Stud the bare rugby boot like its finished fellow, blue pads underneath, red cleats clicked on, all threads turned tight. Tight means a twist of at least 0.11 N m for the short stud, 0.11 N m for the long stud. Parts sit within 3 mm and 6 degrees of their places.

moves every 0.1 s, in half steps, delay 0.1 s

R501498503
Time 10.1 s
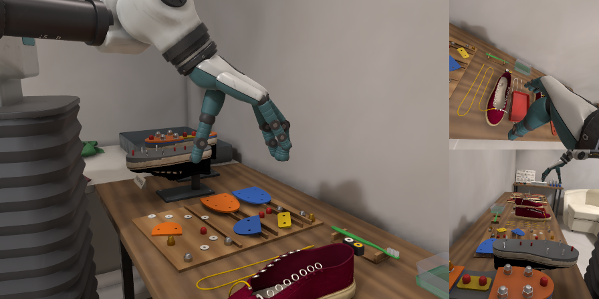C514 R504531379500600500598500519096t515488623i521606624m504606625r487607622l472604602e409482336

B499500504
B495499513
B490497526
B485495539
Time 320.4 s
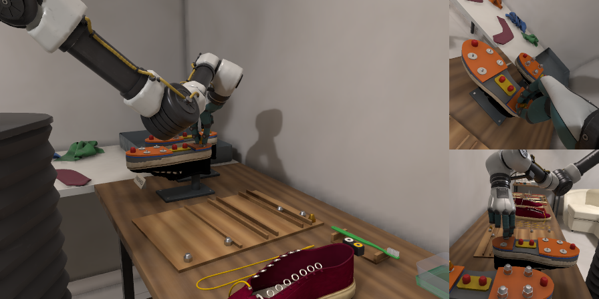C514 R483559533500600500431500573010t515533625i524556625m507559625r490542558l478541553e471525445

hold
R498498499500534500500t500511497i500497499m499493497
R498498499500570500500t500517494i499494498m499491496r500501499
R498498499501588498500t500520494i499493498m499490496l500501499
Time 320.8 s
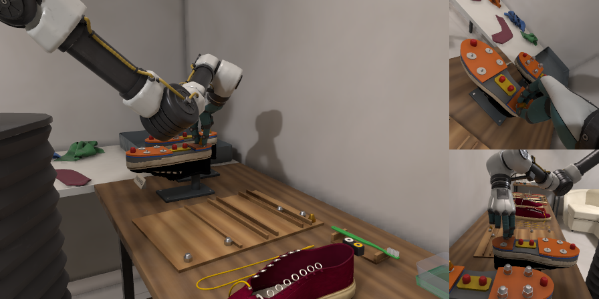C514 R483560533500600500437500577010t516533625i524556625m507559625r490542558l478541553e471526444

R498498499501590498500t500519494r500501498
R499498502500590500500m499489495l500501498
R499498502500592500500
R499498502500590500500
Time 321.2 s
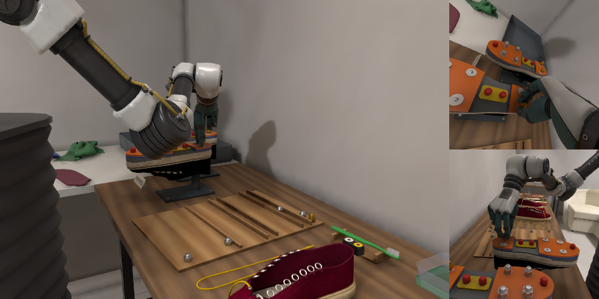C514 R483560533500600500501500600009t515534625i524555625m507559625r490543557l478542551e463536435

R499498502501584498500
R500496500501556498500
hold
Rt500516495i499496499m499490496r500501499
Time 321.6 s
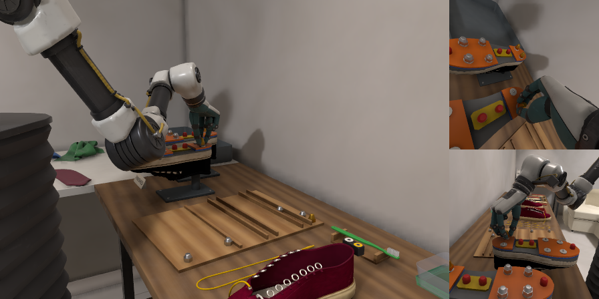C514 R483560533500600501546500589008t515534625i524555625m506559625r490543556l478542551e453541439

Rt500518494i498495498m499489495
Ri498494498
Rt500509498i499497499m500494498
R500498500498500499500t499500500i501500500m501500500r500499500
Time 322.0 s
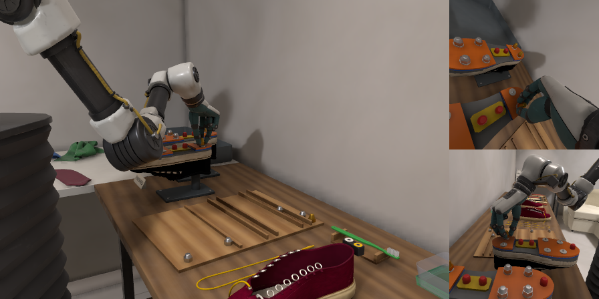C514 R483560533500600501548499588009t515534625i524555625m506559625r490543556l478542551e453541439

Rt500498500i501502500m500502500
Rt500496500i500504500m500505500
Rt500494499i500511500m500508500r500499502l500499501
Ri499509500m500505500r500499504l501497503
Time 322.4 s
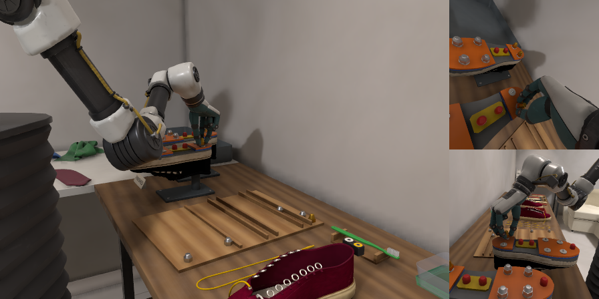C514 R483560533500600500548500588014t516530625i525557626m506561625r490543556l478542551e452541440

Rt500498499m500502500l500499504
Rt500501500r500499506l500499503
R497496501t500502500l500501504
R502496505r500499505l501499505
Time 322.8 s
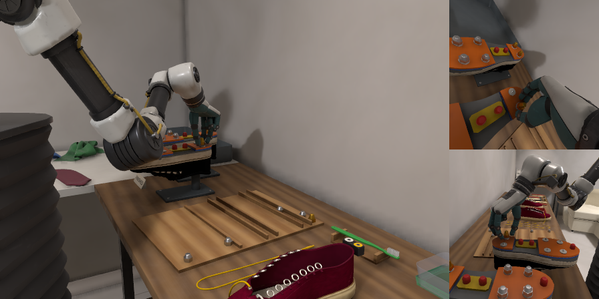C514 R483560533500600500548500588024t515527625i524566626m506566626r490541561l478540555e452541440

R502496513i500499500r500500502
R492496523r500500502
R489496530
R500494534t500505499
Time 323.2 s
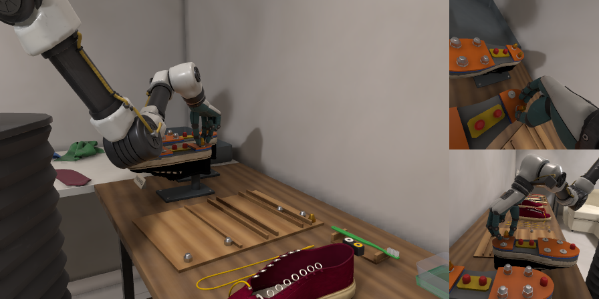C514 R483560536500600500548500588027t515523625i524565626m506566626r490540565l479539559e450540444

R515494529t500507499
R529496515t499508498
R533496497
R529498479t497504499
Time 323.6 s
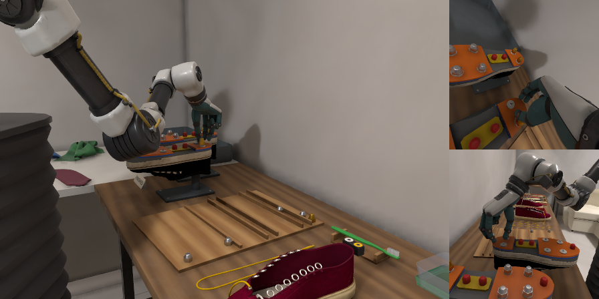C514 R485559541500600500548500588022t517528625i524565626m506566626r490540566l479539559e451538448

R512496468t499499500
R493498466t500498501
R478498473t500497501
R467498486
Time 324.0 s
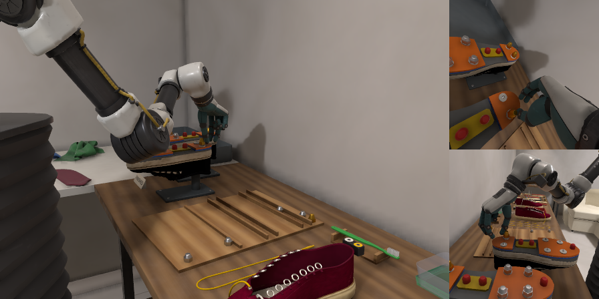C514 R489560536500600500548500588019t514532624i524565626m506566626r490540566l479539559e455539441

R463498502t502495501
R466498517t505495501
R476498530t508498501
R497496537t508503500
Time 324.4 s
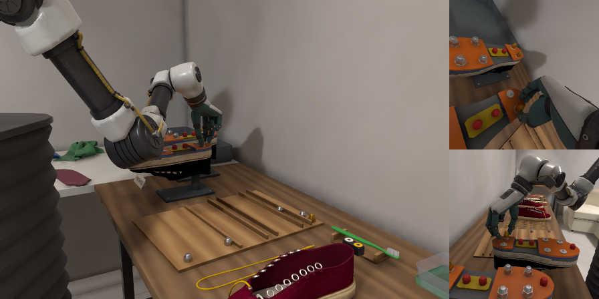C514 R484560535500600500548500588027t510524625i524565626m506566626r490540566l479539559e451540442

R516496531t505506500
R531496515t502505499
R532496495t499503499
R525496477t497501500
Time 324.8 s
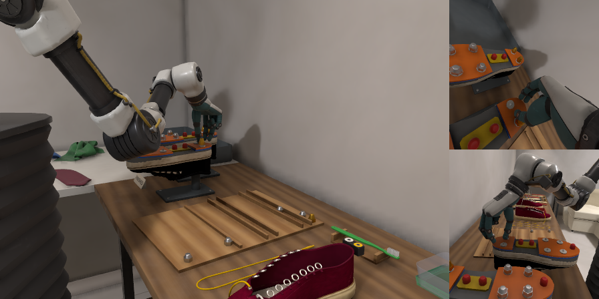C514 R487560541500600499548501588023t519528625i524565626m506566626r490540566l479539559e452538448

R509498469t496500500
R493500466
R478498473t498496500
R468498484
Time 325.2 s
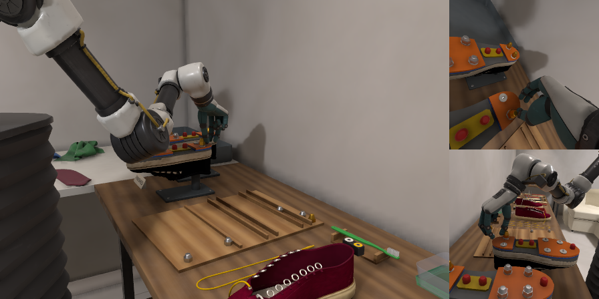C514 R489560536500600500548500588018t515533624i524565626m506566626r490540566l479539559e455538443

R463498502t501494501
R466498517t504494502
R478496530t506498501
R497494537t507502500
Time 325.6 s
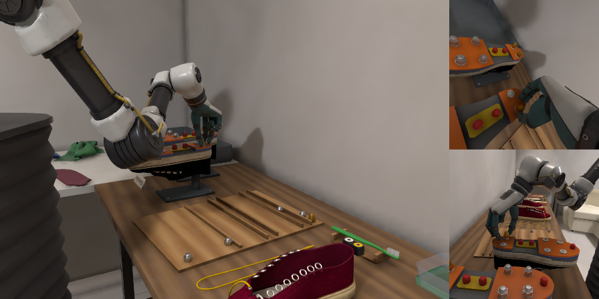C514 R484560535500600500548500588027t510524625i524565626m506566626r490540566l479539559e451540442

R516494531t505506500
R530494517t502508499
R531496496t499506499
R525498477t498504499
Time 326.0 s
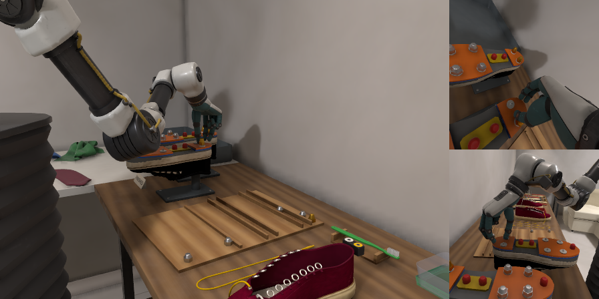C514 R486560541500600500548500588023t519527625i524565626m506566626r490540566l479539559e452538448

R510498467t497501500
R494498464t497499500
R479498471t497496501
R468498484t498494501
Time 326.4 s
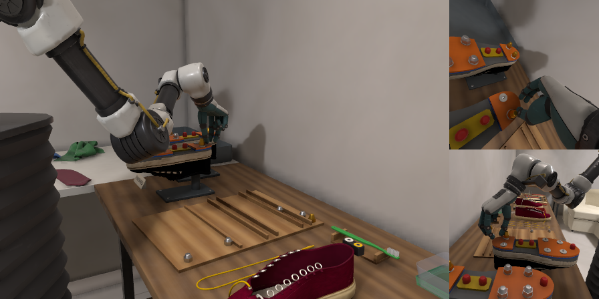C514 R489560536500600500548500588016t515534623i524565626m506566626r490540566l479539559e455539441

R461498501t500492501
R463498519t504492502
R476498532t507495501
R497496537t508501500
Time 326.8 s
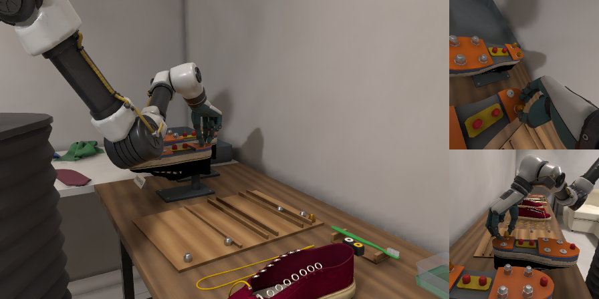C514 R483560536500600500548500588028t511522625i524565626m506566626r490540566l479539559e450540444

R517496530t505505499
R530494517t502507499
R531496496t500505499
R527496478t497504500
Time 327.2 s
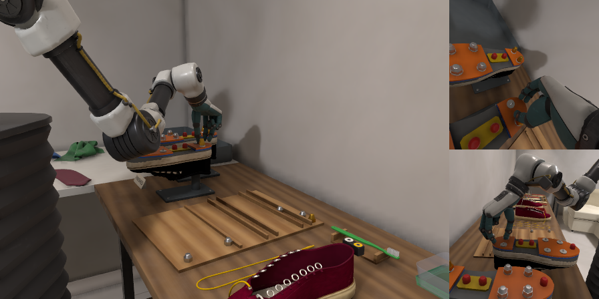C514 R485560541500600500548500588025t519525625i524565626m506566626r490540566l479539559e451538448

R512498466t496502500
R494500464t495499501
R476498472
R465498485t498495501
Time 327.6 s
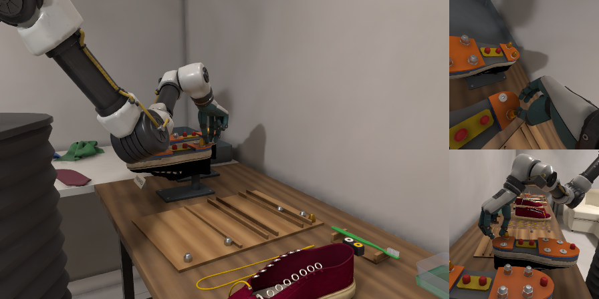C514 R489560536500600500548500588017t515534623i524565626m506566626r490540566l479539559e455539441

R461498503t500493501
R463498521t504493501
R475498534t507496501
R496496541t509502500
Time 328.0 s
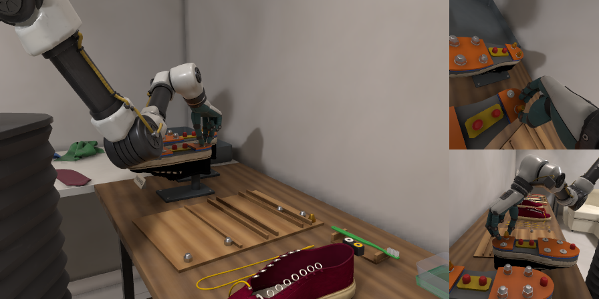C514 R483560536500600500548500588029t510522625i524565626m506566626r490540566l479539559e449540444

R517494534t506506500
R532496518t503507499
R534498495t500504500
R525496477t498502500
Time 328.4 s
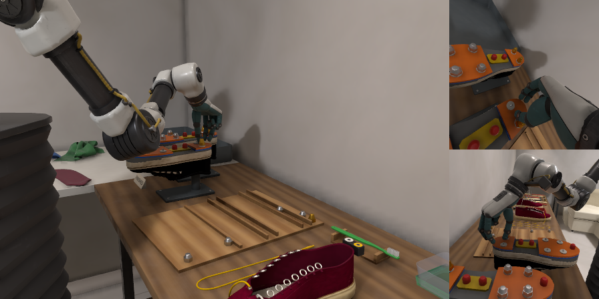C514 R487560542500600499548501588023t518527625i524565626m506566626r490540566l479539559e452537448

R510496465
R494496464
R477498470t499499500
R466500483
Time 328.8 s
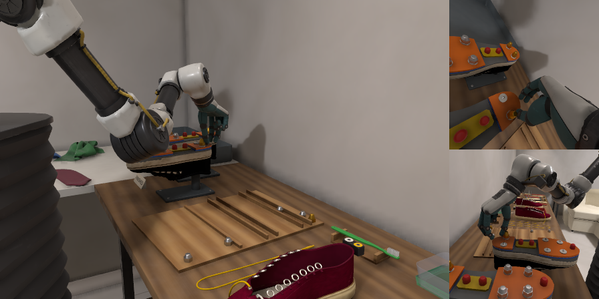C514 R489560537500600500548500588019t515531624i524565626m506566626r490540566l479539559e455538443

R461500501t501495501
R463498521t505495501
R475496534
R496494541t508504499
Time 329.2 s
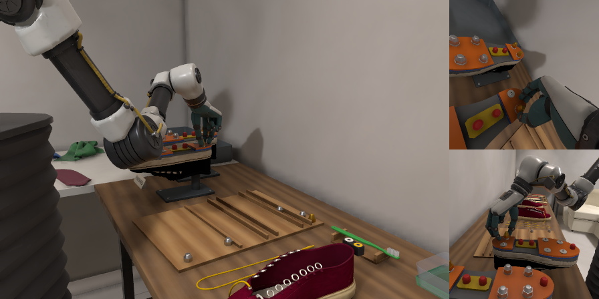C514 R483560536500600500548500588028t512522625i524565626m506566626r490540566l479539559e449540444

R518494532t505506499
R531496515t501504499
R534496495t498502500
R527496478
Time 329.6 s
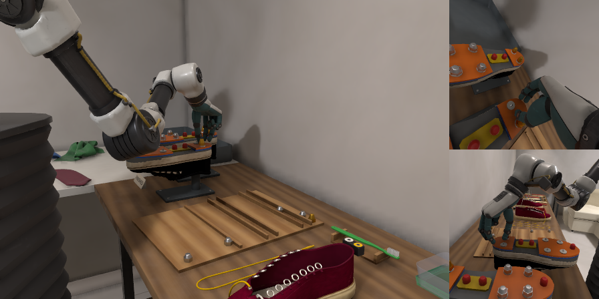C514 R486560542500600499548501588023t518527624i524565626m506566626r490540566l479539559e450538449

R512498466
R494498464
R476498472
R464498483t500497501
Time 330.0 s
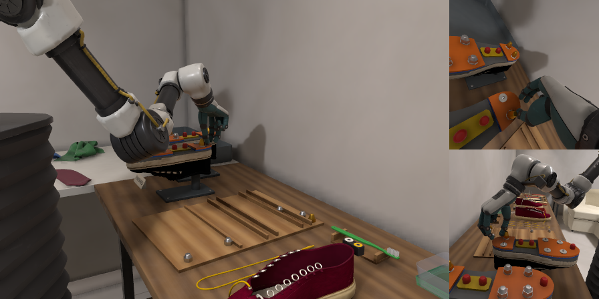C514 R489560537500600500548500588020t515531624i524565626m506566626r490540566l479539559e455538443

R466498494t502496501
hold
Rt507499500
R495496502t506501500
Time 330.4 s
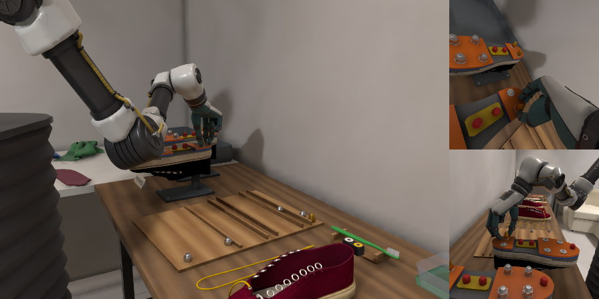C514 R484561534500600500548500588025t512525625i524565626m506566626r490540566l479539559e452541441

Rt505502500
Rt504504500
R497496503t502505499
R491496514t501505499
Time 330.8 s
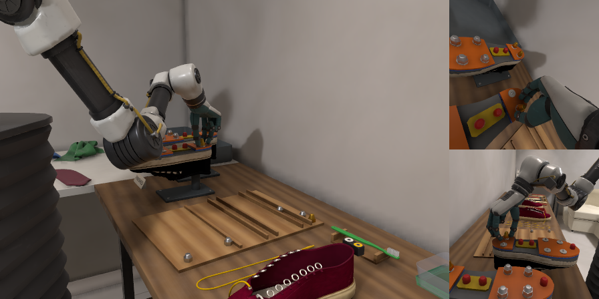C514 R484561535500600500548500588026t518525625i524565626m506566626r490540566l479539559e452541441

R486496527t499506499
R494496534
R509496533t498506499
R525496520t498500500
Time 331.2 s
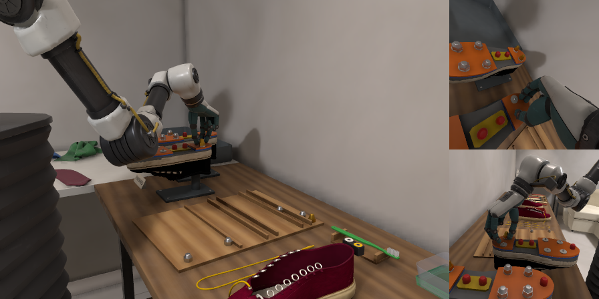C514 R482560539500600500548500588022t517529625i524565626m506566626r490540566l479539559e449540446

R531496503
R529496485t499498500
R521496471t499498500
R502498465
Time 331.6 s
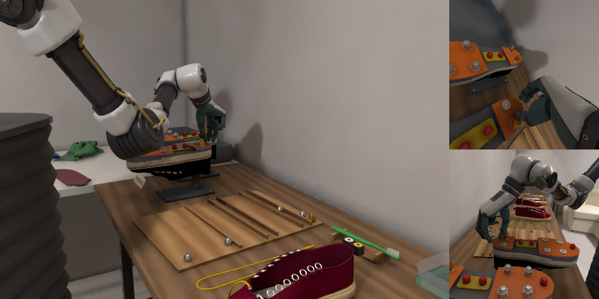C514 R489560540500600500548500588021t516529624i524565626m506566626r490540566l479539559e454538446

R485498465
R470498476
R463498491
R462498512t503495501
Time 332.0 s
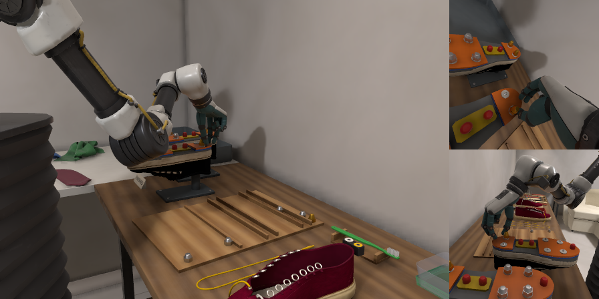C514 R487561535501600500548500588020t511531623i524565626m506566626r490540566l479539559e453540441

R467498526t507497501
R486496538t509502501
R505496538t507506500
R525496524t503506499
